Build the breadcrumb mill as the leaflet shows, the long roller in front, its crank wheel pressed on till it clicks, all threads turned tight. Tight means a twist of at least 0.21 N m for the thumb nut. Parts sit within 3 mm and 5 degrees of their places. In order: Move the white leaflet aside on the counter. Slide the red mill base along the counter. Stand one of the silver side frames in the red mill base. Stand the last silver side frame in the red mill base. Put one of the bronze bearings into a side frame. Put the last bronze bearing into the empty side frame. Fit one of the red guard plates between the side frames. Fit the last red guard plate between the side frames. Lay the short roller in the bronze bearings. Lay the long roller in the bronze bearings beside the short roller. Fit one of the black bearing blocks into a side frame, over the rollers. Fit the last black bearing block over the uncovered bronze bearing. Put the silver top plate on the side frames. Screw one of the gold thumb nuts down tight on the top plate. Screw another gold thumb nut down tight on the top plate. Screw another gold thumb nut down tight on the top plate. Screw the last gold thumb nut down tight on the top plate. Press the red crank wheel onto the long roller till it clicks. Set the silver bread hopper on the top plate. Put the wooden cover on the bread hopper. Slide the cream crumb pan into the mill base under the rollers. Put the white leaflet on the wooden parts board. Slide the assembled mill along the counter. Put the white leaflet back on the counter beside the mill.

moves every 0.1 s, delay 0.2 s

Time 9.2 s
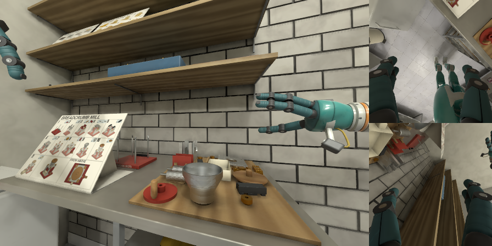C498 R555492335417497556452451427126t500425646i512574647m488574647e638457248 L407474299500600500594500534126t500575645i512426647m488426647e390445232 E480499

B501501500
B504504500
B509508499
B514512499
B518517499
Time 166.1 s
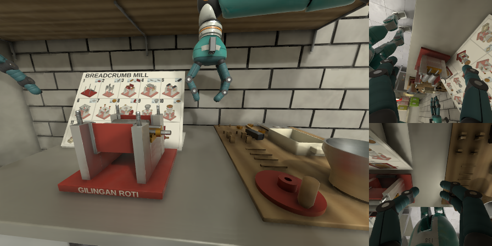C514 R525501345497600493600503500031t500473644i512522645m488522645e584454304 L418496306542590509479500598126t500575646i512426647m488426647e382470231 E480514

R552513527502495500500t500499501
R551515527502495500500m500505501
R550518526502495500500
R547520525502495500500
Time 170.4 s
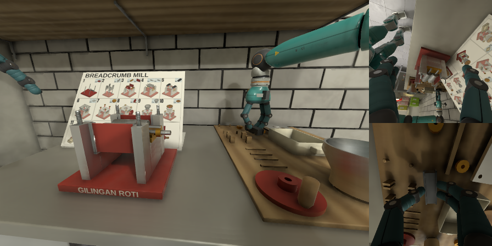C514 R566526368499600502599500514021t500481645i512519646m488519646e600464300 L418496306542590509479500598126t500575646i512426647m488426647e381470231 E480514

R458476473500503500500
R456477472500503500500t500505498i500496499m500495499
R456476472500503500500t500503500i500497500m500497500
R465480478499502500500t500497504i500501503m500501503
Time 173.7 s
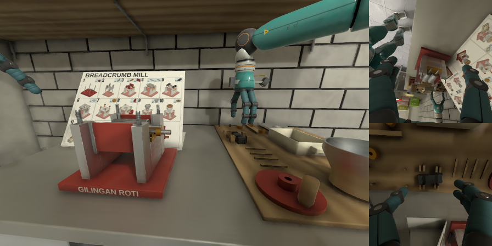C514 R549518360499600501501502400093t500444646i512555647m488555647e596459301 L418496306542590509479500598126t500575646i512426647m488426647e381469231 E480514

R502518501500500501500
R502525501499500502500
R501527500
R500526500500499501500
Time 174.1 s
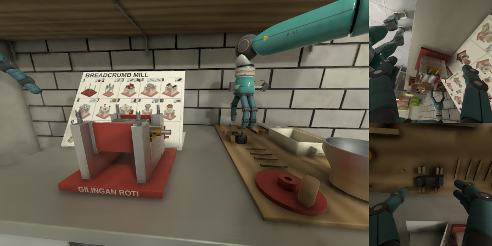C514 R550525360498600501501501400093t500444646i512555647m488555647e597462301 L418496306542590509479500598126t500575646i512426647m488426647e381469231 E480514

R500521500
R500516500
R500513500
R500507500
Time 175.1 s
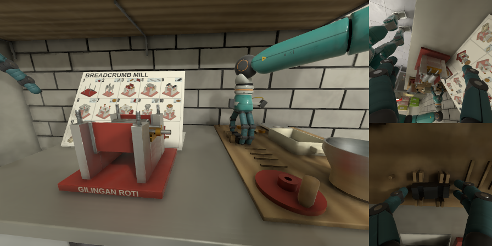C514 R550536360497600501502501400090t500447646i512554647m488554647e597467302 L418496306542590509479500598126t500575646i512426647m488426647e381469231 E480514

Ri500496500m500495500
Ri500496500m500495500
Rt500502500i500496500m500495500
Rt500503500i500496500m500495500
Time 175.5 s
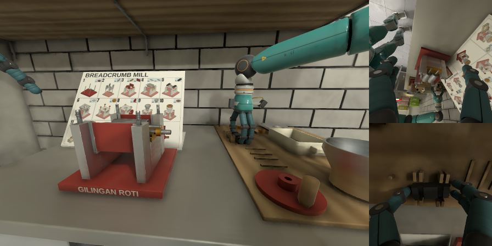C514 R550536360497600501502501400081t500450646i512549647m488548647e597467302 L418496306542590509479500598126t500575646i512426647m488426647e381469231 E480514

Rt500504500i500496500m500495500
Ri500496500m500495500
Rt500503500i500495500m500495500
Rt500498500m500499500
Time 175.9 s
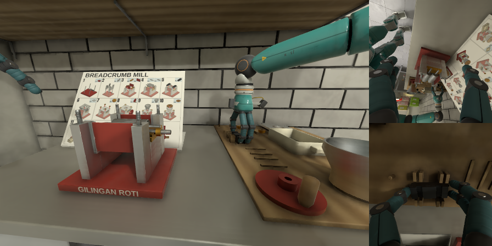C514 R550536360497600501502501400073t500453646i512544647m488542647e597467302 L418496306542590509479500598126t500575646i512426647m488426647e381469231 E480514

Ri500495500m500501500
Rt500502500i500499500m500498500
Rt500509500i500497500m500495500
Rt500514499i500494499m500491499
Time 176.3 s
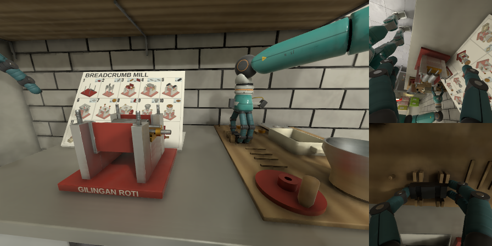C514 R550536360497600501502501400072t500452646i512541647m488541647e597467302 L418496306542590509479500598126t500575646i512426647m488426647e381469231 E480514

R500499500i500493499
R500492499t500512499i500491499m500490499
R499483497i500490499
R496477488
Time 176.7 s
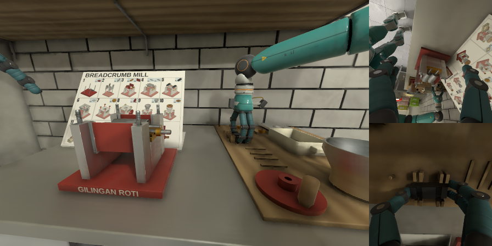C514 R550534360497600501502501400069t500455646i512541647m488541647e597466302 L418496306542590509479500598126t500575646i512426647m488426647e381469231 E480514

R492477478m500490499
R489483468
R488490462
R488504462
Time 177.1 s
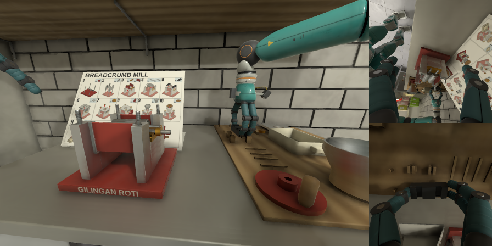C514 R546525349497600501502501400069t500455646i512541647m488540647e601461299 L418496306542590509479500598126t500575646i512426647m488426647e382469231 E480514

R489515465
R491521471
R492519478
R495516486
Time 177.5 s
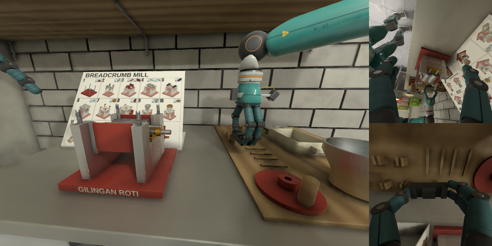C514 R542530337497600501502501400069t500455646i512541647m488540647e605461296 L418496306542590509479500598126t500575646i512426647m488426647e381469231 E480514

R497513492
R499507497
R500503499
hold
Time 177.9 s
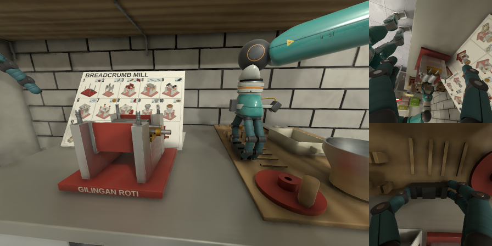C514 R540536332497600501502501400069t500455646i512541647m488540647e606463297 L418496306542590509479500598126t500575646i512426647m488426647e381469231 E480514

hold
Rt500506500i500495500m500495500
Rt500501500i500500501m500500501
Rt500498500i500502500m500502500
Rt500497500i500503500m500503500
R500500500t500496500i500504500m500503500
Rt500492500i500509500m500509500
Rt500492500i500511500m500512500
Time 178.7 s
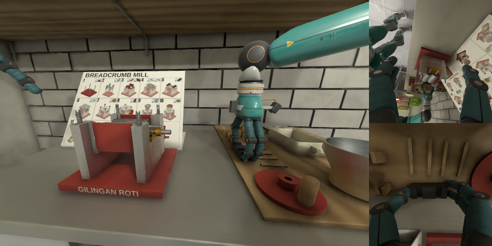C514 R540536333497600501502501400075t500452646i512544647m488543647e606463296 L418496306542590509479500598126t500575646i512426647m488426647e381469231 E480514

hold
hold
hold
hold
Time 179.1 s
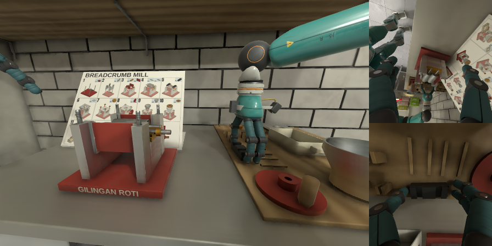C514 R540536333497600501502501400093t500444646i512555647m488555647e606463296 L418496306542590509479500598126t500575646i512426647m488426647e381469231 E480514

hold
R500496500
R500491500
R500486500e499490499
R500482500
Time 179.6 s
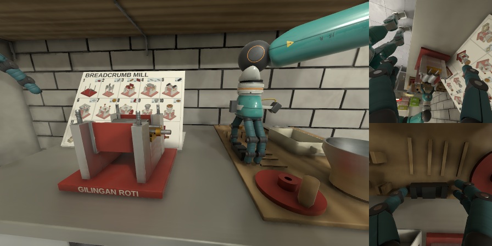C514 R540535333497600501502501400094t500444646i512555647m488555647e606463296 L418496306542590509479500598126t500575646i512426647m488426647e381469231 E480514

R500484500
hold
R500499500
hold
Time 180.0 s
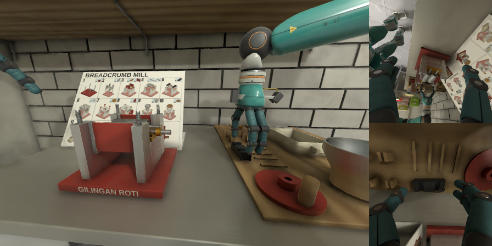C514 R540528332496600501502501400094t500444646i512555647m488555647e606459296 L418496306542590509479500598126t500575646i512426647m488426647e381469231 E480514

hold
R500492500500498500500t500509500i500493500m500493500
R500486500500494500500t500513500i500489500m500489500
R500486501500485500500m500489500
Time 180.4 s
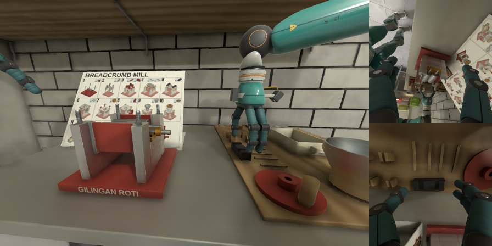C514 R540526332496600501504501400087t500448646i512552647m488552647e606459296 L418496306542590509479500598126t500575646i512426647m488426647e381469231 E480514

R500491500500476500500i500489500m500489500
R499493500501469500500t500503500i500489500m500489500
R500494500501466500500t500503500i500489500m500488500
R500494500500465500500t500505500i500489500m500490500
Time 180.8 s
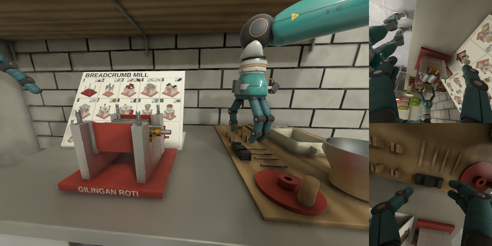C514 R540522332497600501540502409065t500457646i512539647m488538647e606458295 L418496306542590509479500598126t500575646i512426647m488426647e381469231 E480514

R500494500500464500500t500511500i500495500m500495500
R500495500501464500500t500501499
R500495500501464500500t500505499i500495499m500495499
R500494500500465500500t500505500i500498500m500498500e500497499
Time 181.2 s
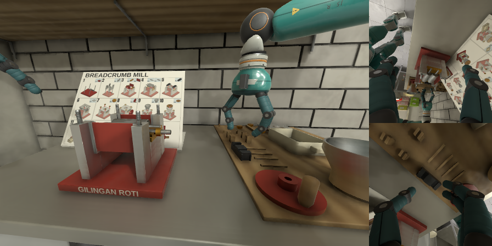C514 R540520332497600501581503442052t500463645i512532647m488532647e606458295 L418496306542590509479500598126t500575646i512426647m488426647e381469231 E480514

R500495500500466500500t500506499i500497499m500497499e500496499
R500495501500471501500t500502500i500501500m500501500
R500496500500476500500t500501500
R500495500500481500500i500501500
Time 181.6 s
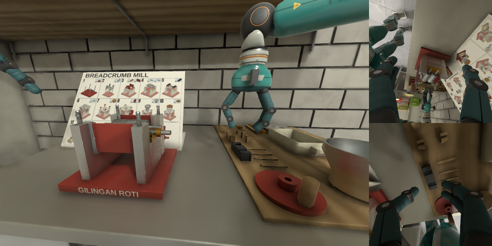C514 R540518333497600501598503480044t500468645i512529646m488529646e606457295 L418496306542590509479500598126t500575646i512426647m488426647e382470231 E480514

R500497500500486500500
R500499500500493500500
hold
hold
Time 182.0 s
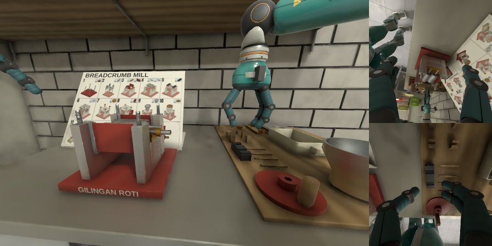C514 R540517333497600501600503501044t500468645i512530647m488530646e606457295 L418496306542590509479500598126t500575646i512426647m488426647e382470231 E480514

hold
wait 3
R499508501
R499517502501502500500
R499524501501503499500
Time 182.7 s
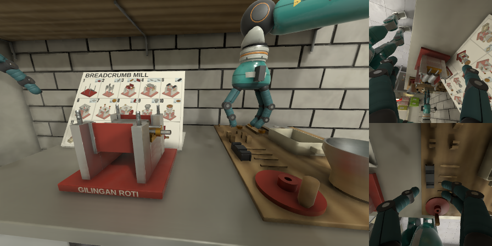C514 R540519333497600501600503501044t500468645i512530647m488530646e606458295 L418496306542590509479500598126t500575646i512426647m488426647e382469231 E480514

R500527501
R500525501
R500521500
R500516500
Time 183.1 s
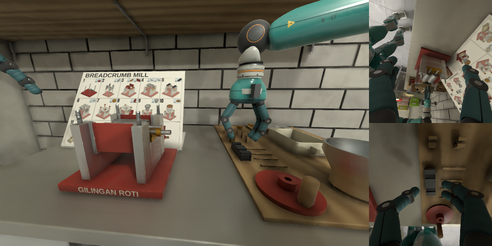C514 R540529333498600501600502498044t500468645i512530647m488530646e605462296 L418496306542590509479500598126t500575646i512426647m488426647e382470231 E480514

R500512499
R500506500
R500503500
hold
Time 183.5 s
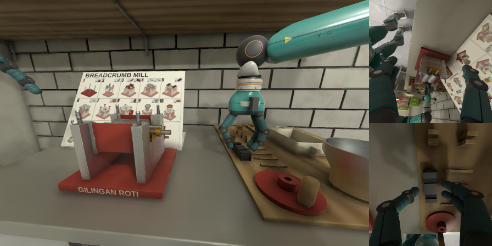C514 R540534333498600502600502498044t500468645i512530646m488530646e605464297 L418496306542590509479500598126t500575646i512426647m488426647e382470231 E480514

hold
Rt500504500i500496500m500496500
Ri500495500m500495500
Rt500505500
Rt500504500i500495500m500495500
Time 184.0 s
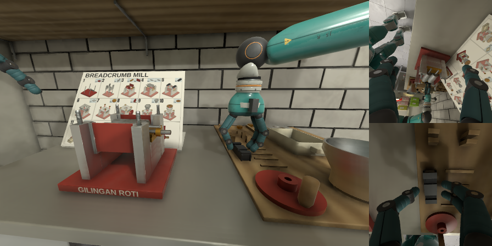C514 R540534333498600502600502498039t500471645i512527646m488527646e605464297 L418496306542590509479500598126t500575646i512426647m488426647e382470231 E480514

Rt500504500i500495500m500495500
Rt500504500i500495500m500495500
Rt500504500i500495500m500495500
Rt500504500i500495500m500495500
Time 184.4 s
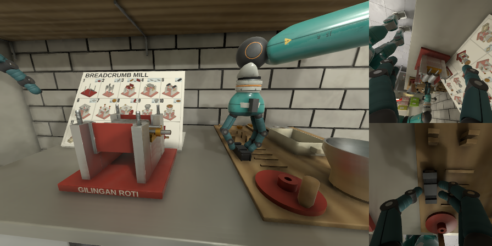C514 R540534333498600502600502498028t500476645i512521646m488521646e605464297 L418496306542590509479500598126t500575646i512426647m488426647e382470231 E480514

Rt500504500i500495500m500495500
Rt500499500i500499500m500498500
Rt500504499i500498499m500498499
R500500500t500508497i500495498m500495498
R500498500t500512496i500492497m500493497
R499490500
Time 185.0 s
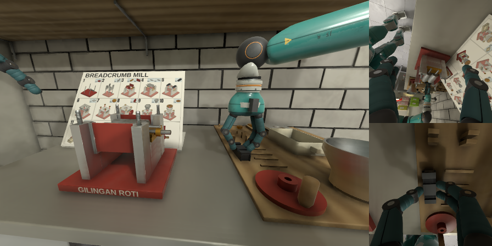C514 R540534333498600502600502498023t500479645i512518646m488518646e605464297 L418496306542590509479500598126t500575646i512426647m488426647e382470231 E480514

R497482500m500492498
R487476498500501500500
R475472496e483488508
R464470495
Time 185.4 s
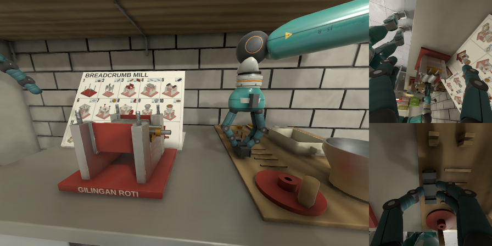C514 R537527333498600502600502498021t500480645i512518646m488518646e604462297 L418496306542590509479500598126t500575646i512426647m488426647e381469231 E480514

R458469494500501499500
R455469492
R454467492501501500500
R453468493
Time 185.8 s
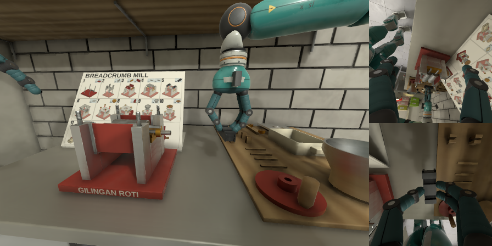C514 R521514330498600501600502497021t500480645i512518646m488518647e591458303 L418496306542590509479500598126t500575646i512426647m488426647e382470231 E480514

R453468492500501500500
R453470492500502500500
R451471492
R450475492
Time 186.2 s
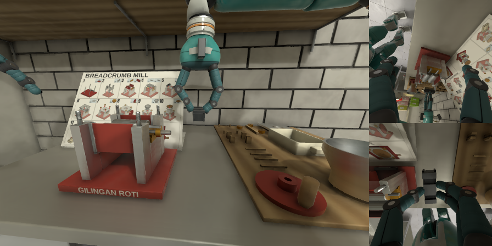C514 R500501327498600502600502495021t500480645i512518646m488518647e572452307 L418496306542591509479500598126t500575646i512426647m488426647e382470231 E480514

R448478491501501500500e449485496
R446485491e447488493
R446493491500501500500e447494490
R449504491500501501500
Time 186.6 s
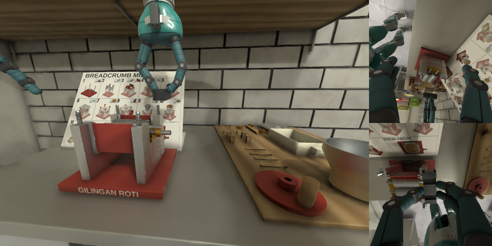C514 R481492323498600502600502493021t500480645i512518646m488518647e550446305 L418496306542591509479500598126t500575646i512426647m488426647e381470231 E480514

R454513492501501501500
R462518494
R469516495
R480514497
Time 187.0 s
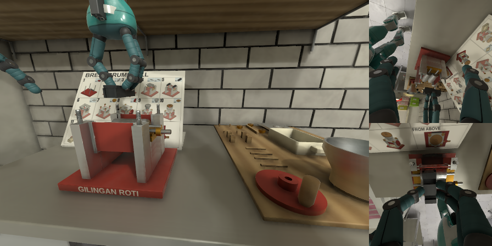C514 R458495320498600501600502492021t500480645i512518646m488518647e530448301 L418495306542591509479500598126t500575646i512426647m488426647e381469231 E480514

R489512498
R496508499
hold
hold
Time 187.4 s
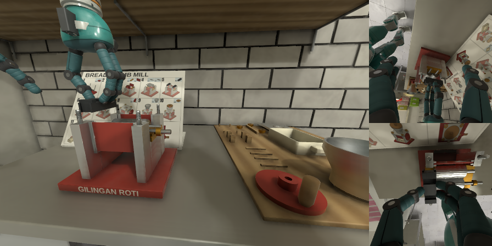C514 R452500318498600501600502492021t500480645i512518646m488518647e525451299 L418495306542590509479500598126t500575646i512426647m488426647e381469231 E480514

hold
hold
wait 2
R501501501501501502500
R504502501503501506500
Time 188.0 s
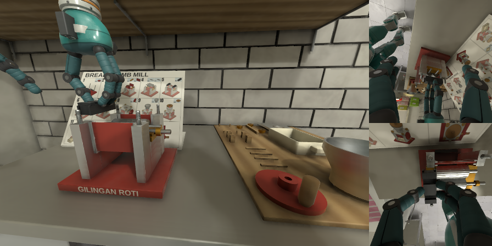C514 R452500318498600502600502492021t500480645i512518646m488518647e525451299 L418495306542590509479500598126t500575646i512426647m488426647e381469231 E480514

R506503501504500510500
R507504501504500511500
R505504501503500509500
R502504500501500505500
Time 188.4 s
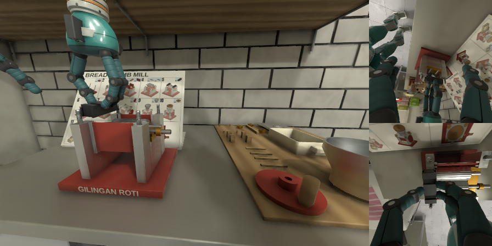C514 R454502319486599507599515492021t500480645i512518646m488518647e535452303 L418495306542590509479500598126t500575646i512426647m488426647e381469231 E480514

R500504500
R500503499
R500502499
R500501498
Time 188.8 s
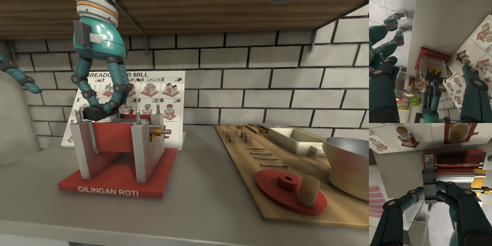C514 R454503319481598508598519492021t500480645i512518646m488518647e539453305 L418495306542590509479500598126t500575646i512426647m488426647e381469231 E480514

R500501498499500500500m500491497
R500501500497500500500
R500502501495500500500
R500503501495500501500
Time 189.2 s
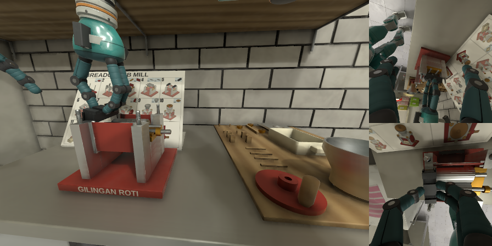C514 R454503319481598506598519491021t500480645i512518646m488518647e538453305 L418495306542590509479500598126t500575646i512426647m488426647e381469231 E480514

R500504501495500501500
R500503501
R500503501
R499503501
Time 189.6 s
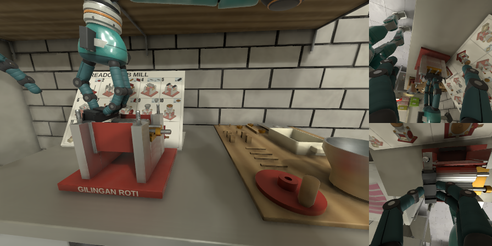C514 R454505319480598500598520490021t500480645i512518646m488518647e538455305 L418495306542590509479500598126t500575646i512426647m488426647e381469231 E480514

R497503502500500498500
R496503502500500493500
R495502501499500489500
R495500500499500487500
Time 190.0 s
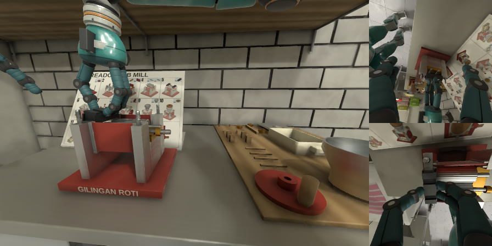C514 R453506319487599499599513490021t500480645i512518646m488518647e535455304 L418496306542591509479500598126t500575646i512426647m488426647e381469231 E480514

R497501500499500489500
R499503500500500494500
R500505500
R501505500
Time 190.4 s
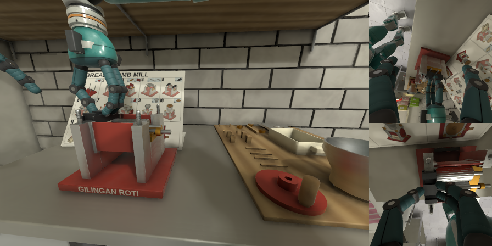C514 R453506319500600498600500490021t500480645i512518646m488518647e524455299 L418495306542590509479500598126t500575646i512426647m488426647e382469231 E480514

R501504500
R500504500
R500505500
R500505500
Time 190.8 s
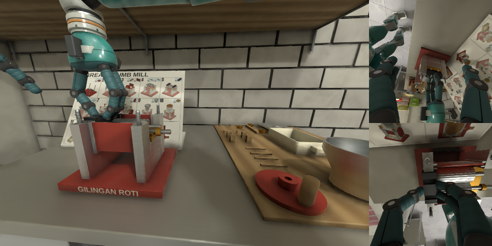C514 R453508319499600498600500490021t500480645i512518646m488518647e524456300 L418495306542590509479500598126t500575646i512426647m488426647e381469231 E480514

R500504500
hold
R500500500
hold
hold
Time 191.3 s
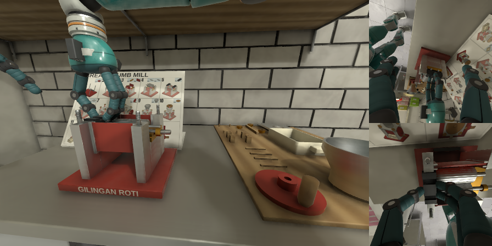C514 R453509319499600498599500490021t500479645i512518646m488518646e524456300 L418496306542590509479500598126t500575646i512426647m488426647e381470232 E480514

hold
hold
hold
R500498500 Lt500492500i500508500m500509500
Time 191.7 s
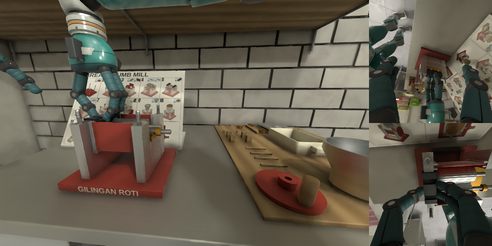C514 R453509319499600498600500490021t500480645i512518646m488518646e524456300 L418495306542590509479500598126t500575646i512426647m488426647e381469231 E480514

R500495500 Lt500488500i500512500m500512500
R500491500 Lt500489500i500511500m500511500
R500488500 Lt500491499i500511499m500510499
R500484501 Lt500493500i500511500m500510500
R501481501500501501500 L500500500t500494500i500511500m500510500
